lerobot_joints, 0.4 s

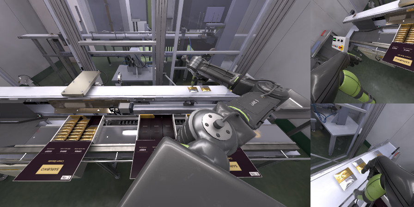R joints 100 120 -97 105 42 -93 104, 171 -727 220, 11 -17 -98, -46 -88 10, 30, tips 15 16 124, 15 78 125, 6 44 74, -10 41 66, -22 39 59. L joints 81 59 -49 120 71 -100 51, 452 256 358, -1 0 -100, -100 0 1, 96, tips 15 12 123, 21 -106 124, 4 -106 125, -13 -107 122, -28 -104 102. Torso joints 389. Base. Head -56 45. Camera 68 -67 626, 39 -59 -71, -83 -56 0
{"right_j1.pos": 100.2, "right_j2.pos": 119.6, "right_j3.pos": -97.4, "right_j4.pos": 105.3, "right_j5.pos": 41.6, "right_j6.pos": -93.2, "right_j7.pos": 104.0, "right_grip.pos": 31, "right_thumb_x.pos": 14.9, "right_thumb_y.pos": 15.6, "right_thumb_z.pos": 124.1, "right_index_x.pos": 14.9, "right_index_y.pos": 77.7, "right_index_z.pos": 125.4, "right_middle_x.pos": 6.4, "right_middle_y.pos": 43.5, "right_middle_z.pos": 74.4, "right_ring_x.pos": -9.7, "right_ring_y.pos": 40.5, "right_ring_z.pos": 65.8, "right_little_x.pos": -21.6, "right_little_y.pos": 39.3, "right_little_z.pos": 59.4, "left_j1.pos": 81.5, "left_j2.pos": 59.1, "left_j3.pos": -49.2, "left_j4.pos": 119.7, "left_j5.pos": 71.2, "left_j6.pos": -100.3, "left_j7.pos": 51.0, "left_grip.pos": 100, "left_thumb_x.pos": 15.1, "left_thumb_y.pos": 12.0, "left_thumb_z.pos": 123.1, "left_index_x.pos": 21.1, "left_index_y.pos": -105.7, "left_index_z.pos": 124.2, "left_middle_x.pos": 4.0, "left_middle_y.pos": -106.2, "left_middle_z.pos": 125.3, "left_ring_x.pos": -12.5, "left_ring_y.pos": -106.9, "left_ring_z.pos": 121.5, "left_little_x.pos": -28.1, "left_little_y.pos": -104.4, "left_little_z.pos": 102.2, "t1.pos": 389.3, "forward.pos": 0.0, "left.pos": 0.0, "turn_left.pos": 0.0, "pan.pos": -55.9, "tilt.pos": 45.0}

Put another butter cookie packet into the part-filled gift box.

{"right_j1.pos": 100.2, "right_j2.pos": 119.7, "right_j3.pos": -97.5, "right_j4.pos": 105.0, "right_j5.pos": 41.6, "right_j6.pos": -92.9, "right_j7.pos": 103.8, "right_grip.pos": 31, "right_thumb_x.pos": 14.9, "right_thumb_y.pos": 16.0, "right_thumb_z.pos": 124.0, "right_index_x.pos": 14.9, "right_index_y.pos": 77.2, "right_index_z.pos": 125.4, "right_middle_x.pos": 6.4, "right_middle_y.pos": 43.5, "right_middle_z.pos": 74.5, "right_ring_x.pos": -9.8, "right_ring_y.pos": 40.0, "right_ring_z.pos": 65.5, "right_little_x.pos": -21.4, "right_little_y.pos": 39.3, "right_little_z.pos": 59.5, "left_j1.pos": 81.7, "left_j2.pos": 58.9, "left_j3.pos": -49.2, "left_j4.pos": 120.0, "left_j5.pos": 71.2, "left_j6.pos": -100.6, "left_j7.pos": 51.3, "left_grip.pos": 100, "left_thumb_x.pos": 15.1, "left_thumb_y.pos": 12.0, "left_thumb_z.pos": 123.1, "left_index_x.pos": 21.1, "left_index_y.pos": -105.6, "left_index_z.pos": 124.2, "left_middle_x.pos": 4.0, "left_middle_y.pos": -106.2, "left_middle_z.pos": 125.3, "left_ring_x.pos": -12.5, "left_ring_y.pos": -106.9, "left_ring_z.pos": 121.5, "left_little_x.pos": -28.1, "left_little_y.pos": -104.4, "left_little_z.pos": 102.2, "t1.pos": 389.3, "forward.pos": 0.1, "left.pos": 0.0, "turn_left.pos": 0.0, "pan.pos": -55.8, "tilt.pos": 45.0}
